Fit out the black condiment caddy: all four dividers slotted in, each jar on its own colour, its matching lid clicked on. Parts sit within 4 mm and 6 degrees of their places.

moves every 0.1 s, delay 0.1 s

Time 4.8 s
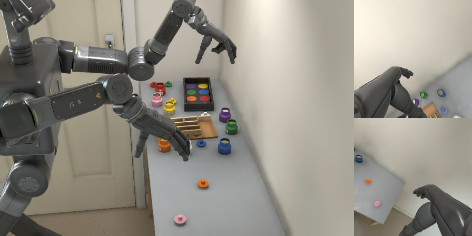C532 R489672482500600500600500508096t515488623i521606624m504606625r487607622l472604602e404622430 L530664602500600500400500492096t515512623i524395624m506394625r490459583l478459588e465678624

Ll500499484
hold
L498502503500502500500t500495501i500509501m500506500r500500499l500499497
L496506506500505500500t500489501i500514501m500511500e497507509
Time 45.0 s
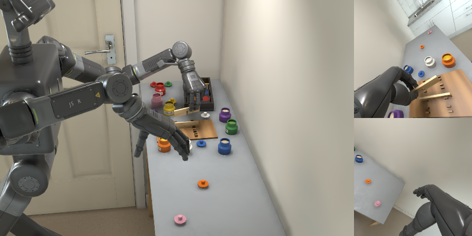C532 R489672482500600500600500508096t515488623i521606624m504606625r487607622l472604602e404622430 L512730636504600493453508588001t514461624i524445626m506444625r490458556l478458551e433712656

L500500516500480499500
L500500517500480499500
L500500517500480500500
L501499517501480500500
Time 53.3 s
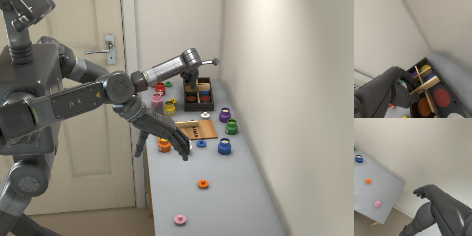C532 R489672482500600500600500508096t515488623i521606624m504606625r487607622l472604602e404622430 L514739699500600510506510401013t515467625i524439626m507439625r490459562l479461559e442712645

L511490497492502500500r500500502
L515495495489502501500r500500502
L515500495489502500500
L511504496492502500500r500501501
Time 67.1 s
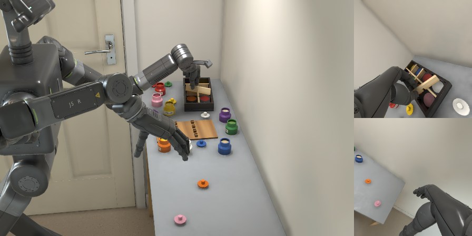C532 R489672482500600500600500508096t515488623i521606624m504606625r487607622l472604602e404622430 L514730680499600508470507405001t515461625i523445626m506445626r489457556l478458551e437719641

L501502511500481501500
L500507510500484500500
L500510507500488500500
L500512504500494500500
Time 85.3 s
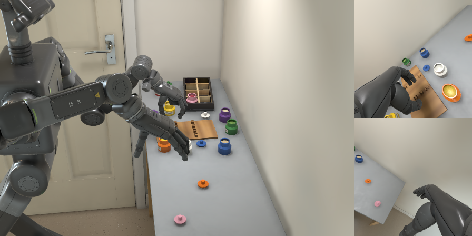C532 R489672482500600500600500508096t515488623i521606624m504606625r487607622l472604602e404622430 L492730619501600501400501501046t515484624i524423625m506423625r490460566l479461560e414735637

L485507462499516501500
L489513473500512500500
L494515485500507500500
L498514495
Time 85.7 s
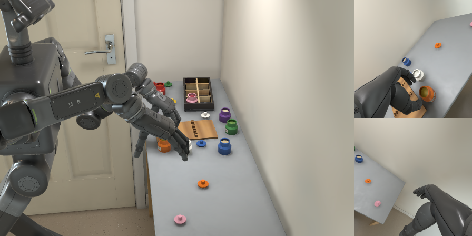C532 R489672482500600500600500508096t515488623i521606624m504606625r487607622l472604602e404622430 L486733603500600501403500523046t515484624i524423625m506423625r490460566l479461560e411737633

L500509500499500500500
hold
hold
hold
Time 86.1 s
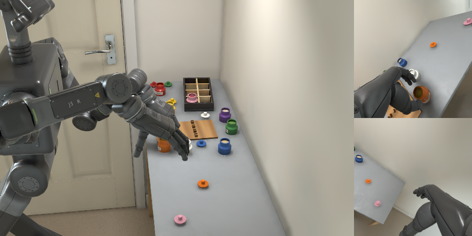C532 R489672482500600500600500509096t515488623i521606624m504606625r487607622l472604602e404622430 L485737601500600500403500526046t515484624i524423625m506423625r490460566l479461560e408738633

hold
L500500502
L501500502
L501500502
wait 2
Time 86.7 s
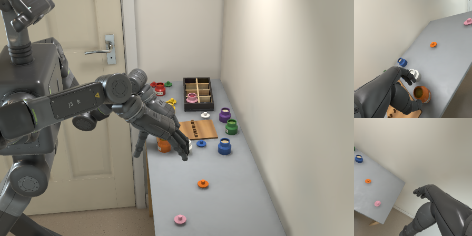C532 R489672482500600500600500508096t515488623i521606624m504606625r487607622l472604602e404622430 L485737601500600500403500526046t515484624i524423625m506423625r490460566l479461560e408738633

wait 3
L501505501
L502511502
L502515502
L501515501t500497500i500503500m500503500
L500513501t500495500i500505500m500505500
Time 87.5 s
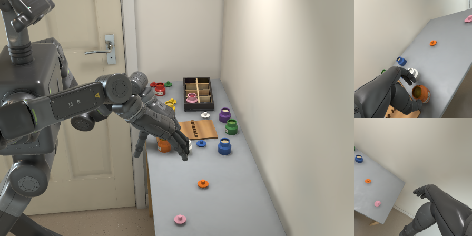C532 R489672482500600500600500508096t515488623i521606624m504606625r487607622l472604602e404622430 L486741601500600500403500526046t515484624i524423625m506423625r490460566l479461560e406739633

L500510501t500495500i500505500m500505500
L500505501t500495500i500505500m500505500
L500502501499500501500t500496500i500505500m500505500
Lt500499500i500505500m500505500
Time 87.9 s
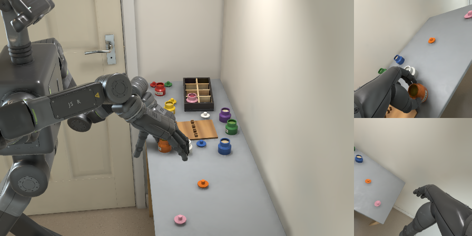C532 R489672482500600500600500508096t515488623i521606624m504606625r487607622l472604602e404622430 L486745601500600500403500526035t515479625i524428625m506428625r490460566l479461560e403740633

Lt500496499i500502499m500502499
Lt501488497i499504499m500504498r500500498l500500498
Lt501480495i499506498m500506497r500500497l501500497
Lt501481495i499508498m500508497r500500497
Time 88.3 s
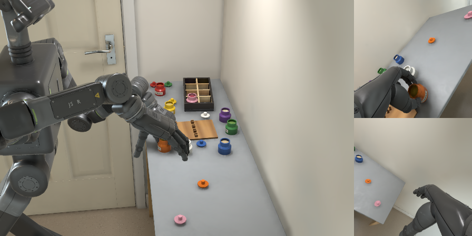C532 R489672482500600500600500508096t515488623i521606624m504606625r487607622l472604602e404622430 L486745601500600500403500526033t515478624i524430625m506430625r490460565l478461559e403739633

Li499509498m500510497r500500497l501499497
Lr500500497
L500497501r500500497l500500498
L500493501r500500497l500500498
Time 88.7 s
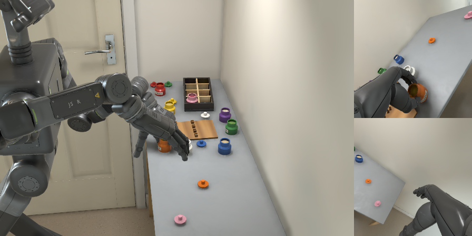C532 R489672482500600500600500508096t515488623i521606624m504606625r487607622l472604602e404622430 L486745601500600500403500526031t515476624i524431625m507430625r490460561l479460555e403739633

L501487501
L501481501r500499497l500499498
L501472501
L501464503
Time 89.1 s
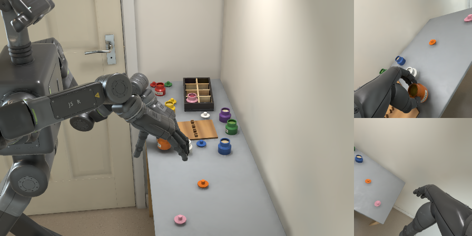C532 R489672482500600500600500508096t515488623i521606624m504606625r487607622l472604602e404622430 L486741601500600500403500526031t515476624i524431625m507430625r491460558l479460553e406739633

L504460512t502482496r499499499l500499499
L507461524
L512473540
L516487551r500498499e506484535
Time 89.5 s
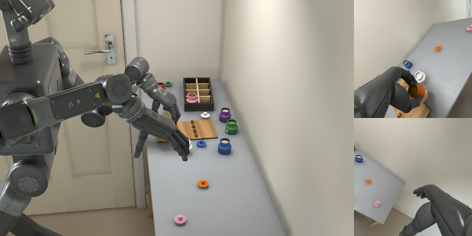C532 R489672482500600500600500508096t515488623i521606624m504606625r487607622l472604602e404622430 L487725606500600500403500526031t516476624i524431625m507430625r490459557l478458551e417734635

L517496556e498484539
L517498557
L517499555500499499500
L517499554
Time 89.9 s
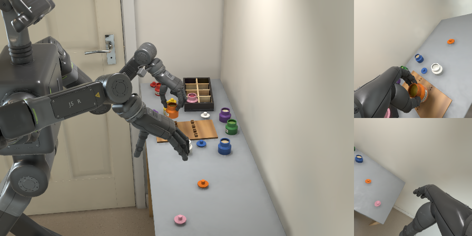C532 R489672482500600500600500509096t515488623i521606624m504606625r487607622l472604602e404622430 L494722628499600499403499526031t516476624i524430625m507430625r490457556l478458551e418728649

L517500555
L517500555
L518499556
L518499556
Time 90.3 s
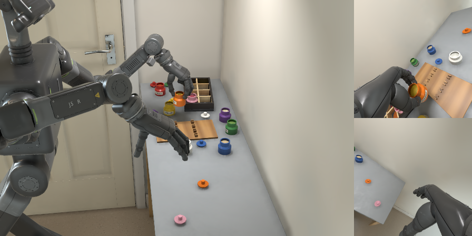C532 R489672482500600500600500508096t515488623i521606624m504606625r487607622l472604602e404622430 L501722650500600499403500525031t516476624i524430625m507430625r490457556l478458551e418722658

L517499555501499500500e511481514
L516500554
L517500553
L516501552
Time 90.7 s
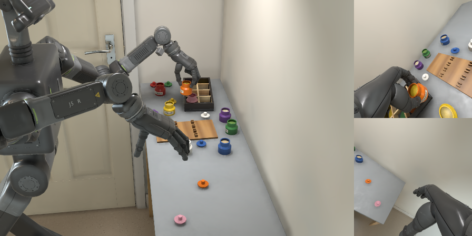C532 R489672482500600500600500508096t515488623i521606624m504606625r487607622l472604602e404622430 L508723673499600500403499525031t516476624i524430625m507430625r490457556l478458551e422714664

L513506542
L509510529
L505511515
L501509505
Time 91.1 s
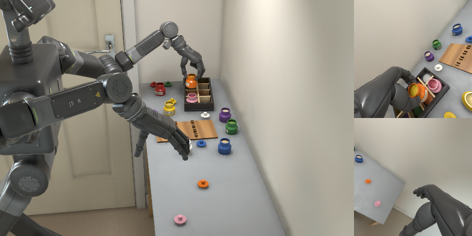C532 R489672483500600500600500508096t515488623i521606624m504606625r487607622l472604602e404622430 L513725691499600499403499524031t516476624i524430625m507430625r490457556l478458551e427705668

L500505499
hold
hold
hold
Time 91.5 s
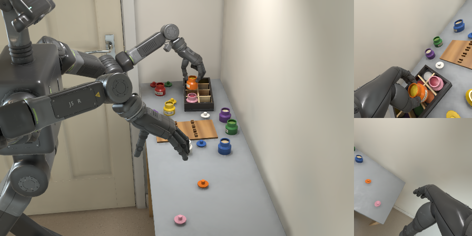C532 R489672482500600500600500508096t515488623i521606624m504606625r487607622l472604602e404622430 L513728693500600500403500524031t516476624i524430625m507430625r490457556l478458551e427705668

hold
hold
L499499499
L499498498
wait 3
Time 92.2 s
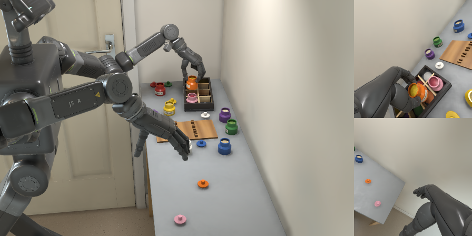C532 R489672482500600500600500508096t515488623i521606624m504606625r487607622l472604602e404622430 L513728692500600500403500524031t516476624i524430625m507430625r490457556l478458551e427706668

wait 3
L498508500500500499500
L497517500501500498500
L497521500501500498500
L498519500501500498500
L499518500
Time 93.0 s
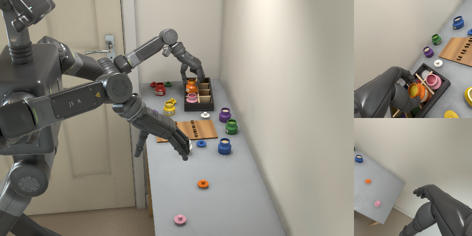C532 R489672482500600500600500508096t515488623i521606624m504606625r487607622l472604602e404622430 L513733692502600501403501524031t516476624i524430625m507430625r490457556l478458551e424709667

L500516500
L500513500
L500510500
L499506500
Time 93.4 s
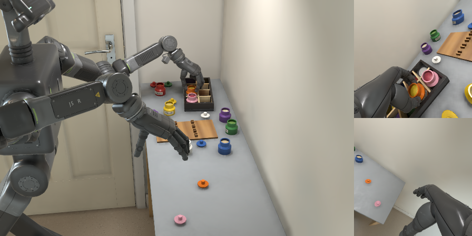C532 R489672482500600500600500508096t515488623i521606624m504606625r487607622l472604602e404622430 L513740692503600501403502524031t516476624i524430625m507430625r490457556l478458551e423711666

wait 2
Lt500491498i499505499m500505499
L500500500t500501500i500501500m500501500
Li500499500m500499500
L500499500t500501500i500498500m500498500
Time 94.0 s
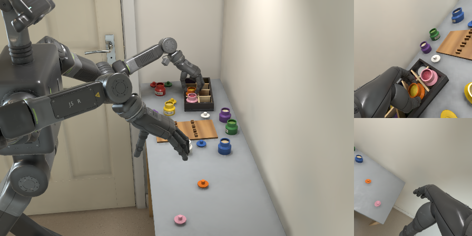C532 R489672482500600500600500508096t515488623i521606624m504606625r487607622l472604602e404622430 L513742692503600501403502524033t516478624i524430625m507430625r490457556l478458551e423712666

Lt500501500i500498500m500497500
Lt500502500i500497500m500497500
Lt500503500
Lt500502500r500501502l500501502
Lr500502506l500501503
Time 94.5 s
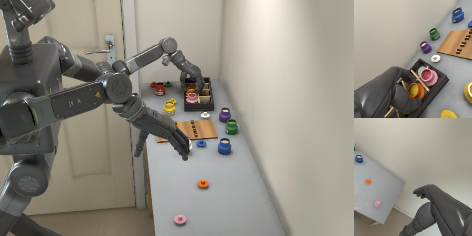C532 R489672482500600500600500508096t515488623i521606624m504606625r487607622l472604602e404622430 L513742692502600501403502524040t516481624i524426625m507426625r490457556l478458551e423712666

Lr500501504l501503504
Li499499500r500503504l501501505
Lr500502504
L500498500l500500503
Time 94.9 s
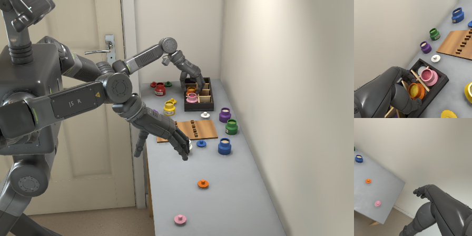C532 R489672482500600500600500508096t515488623i521606624m504606625r487607622l472604602e404622430 L513742692503600501403502524040t515481624i524425625m507426625r490460562l479461557e423712666

hold
L500497500r500500502l500500501
L499494500
L499490500r500499501
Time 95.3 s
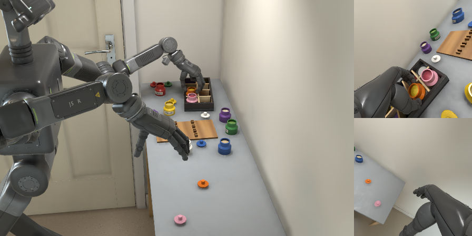C532 R489672482500600500600500508096t515488623i521606624m504606625r487607622l472604602e404622430 L513741692503600501403502524041t515481624i523425625m507426625r490461565l478461559e423712666

L500486499
L500482495t500503500i500498500m500497500
L499478487
L497480474
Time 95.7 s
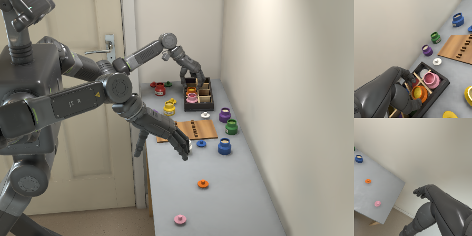C532 R489672482500600500600500508096t515488623i521606624m504606625r487607622l472604602e404622430 L513735691503600502403502524043t515482624i523424625m507424625r490460566l478461559e423710666

L496486459
L496492449e496519484
L496497446499500501500
L496499445
